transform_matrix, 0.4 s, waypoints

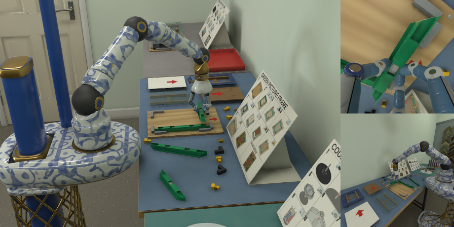R 506 322 63, 0 -1 -100, 100 0 0, 11, tips 0 -20 145, 5 9 141, -6 8 141. Base. Camera 287 -1356 901, 4 89 -45, 100 -6 -4
matrix: 0.005 1.000 0.005 0.506 1.000 -0.005 -0.006 0.322 -0.006 0.005 -1.000 0.063; gripper: 0.011; thumb: 0.000 -0.020 0.145; index: 0.005 0.009 0.141; middle: -0.006 0.008 0.141
base: 0.000 0.000 0.000

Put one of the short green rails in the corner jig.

matrix: 0.004 1.000 0.009 0.506 1.000 -0.004 0.000 0.323 0.000 0.009 -1.000 0.061; gripper: 0.007; thumb: 0.000 0.006 0.131; index: -0.012 -0.008 0.126; middle: 0.012 -0.008 0.125
